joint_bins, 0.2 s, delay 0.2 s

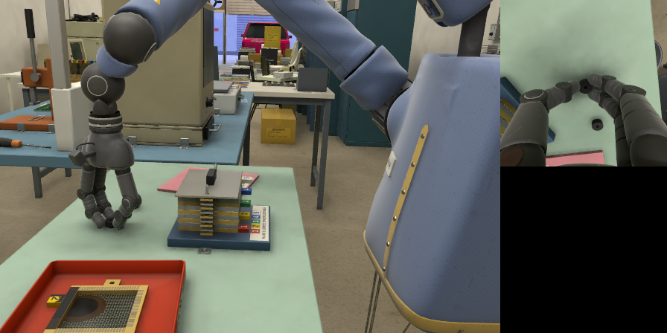R joints 133 11 -130 106 -51 33 -149, 719 20 21, 0 0 -100, 87 -50 0, 13, tips 0 -18 175, 15 17 177, -15 19 177. Torso joints 462. Base. Camera 455 829 379, -1 -96 -29, -100 0 3

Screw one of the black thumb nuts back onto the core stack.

133 129 129 128 126 134 124 0 128 128 128 128 128 128 128 128 128 128 128 128 128
